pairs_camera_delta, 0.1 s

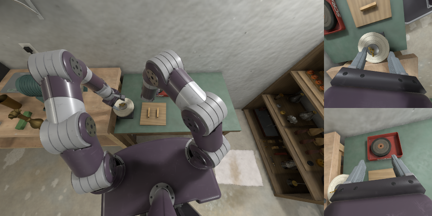R -70 -136 824, 0 -32 95, 100 -1 0, 75. L -275 -25 795, 14 37 92, -43 86 -28, 60. Base. Camera 1688, 0 -48 -87

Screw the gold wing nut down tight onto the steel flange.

R: position x=+0 y=+0 z=+0 | L: position x=+8 y=+28 z=-34 rotation rx=+5.7 ry=+7.1 rz=-3.9 | base forward=+0 left=+0 turn_left=+0.0
